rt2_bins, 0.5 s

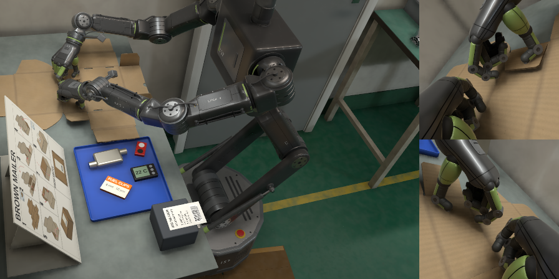R 568 -303 812, 3 25 -97, 74 65 19, 25, tips 16 19 106, 16 75 108, 6 44 74, -10 40 66, -22 39 60. L 576 -209 807, 9 -20 -98, -61 76 -21, 25, tips 16 -19 107, 16 -75 107, 6 -43 74, -10 -40 66, -21 -39 60. Base. Camera 776 1087 2112, -36 -58 -73, -92 34 19

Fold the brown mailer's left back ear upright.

0 73 145 149 96 135 126 186 128 128 128 128 128 128 128 128 128 128 128 128 128 128 128 123 187 161 155 88 90 187 128 128 128 128 128 128 128 128 128 128 128 128 128 128 128 128 128 128
